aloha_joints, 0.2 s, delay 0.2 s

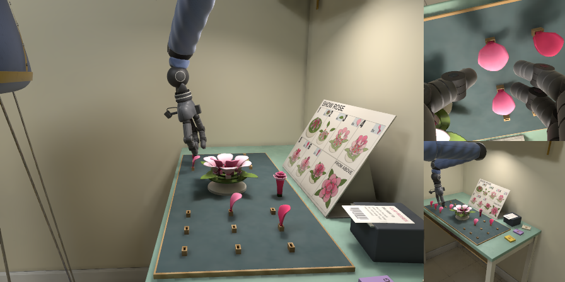R joints 87 10 -113 102 -69 -21 122, 684 86 904, 22 -3 -98, 49 87 9, 43, tips 0 -33 177, 15 33 179, -15 32 178. Torso joints 865. Base. Camera 435 -926 1174, 28 93 -23, 96 -29 -2
[1.514, 0.166, -1.975, 1.776, -1.212, -0.361, 2.125, 0.28, 0.000, -0.033, 0.177, 0.015, 0.033, 0.179, -0.015, 0.032, 0.178, 0.865, 0.000, 0.000, 0.000]

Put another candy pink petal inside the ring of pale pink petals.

[1.500, 0.169, -1.977, 1.762, -1.202, -0.361, 2.107, 0.32, 0.000, -0.036, 0.177, 0.015, 0.034, 0.179, -0.015, 0.034, 0.178, 0.865, 0.000, 0.000, 0.000]
